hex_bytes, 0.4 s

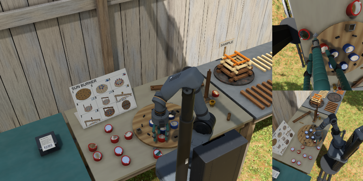R 91 1315 1216, 1 100 0, -91 0 42, 64. Base. Camera 1409, -3 62 79, 100 4 0

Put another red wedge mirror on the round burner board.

A8C77A8D78067F5CE37F2800800800
